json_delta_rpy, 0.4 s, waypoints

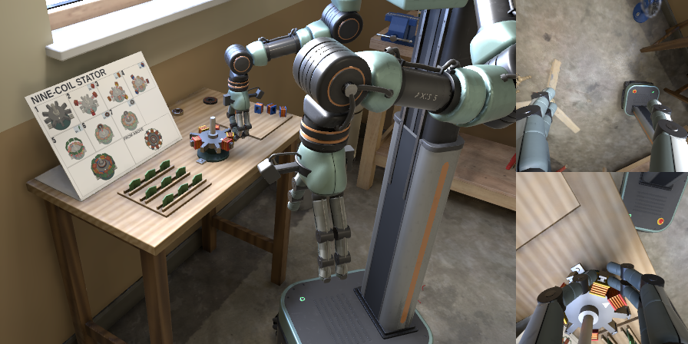R 345 -292 72, 0 0 -100, -22 97 0, 14, tips 0 -16 145, 12 15 147, -12 15 147. L 464 547 376, 0 0 -100, 0 -100 0, 126, tips 0 75 145, 12 -74 147, -12 -74 147. Base. Camera 711 1053 835, -26 -80 -54, -96 29 4

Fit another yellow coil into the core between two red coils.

{"right": {"position": {"x": -11.8, "y": -6.7, "z": 0.2}, "rotation": {"roll": -0.2, "pitch": -0.4, "yaw": -1.5}, "grip": 0.24, "thumb": {"thumb_x": 0.0, "thumb_y": -12.1, "thumb_z": 0.0}, "index": {"index_x": 0.0, "index_y": 9.0, "index_z": 0.0}, "middle": {"middle_x": 0.0, "middle_y": 10.0, "middle_z": -1.0}}, "left": {"position": {"x": 1.0, "y": 0.0, "z": -0.5}}, "base": {"forward": 0.1, "left": 0.1, "turn_left": 0.0}}
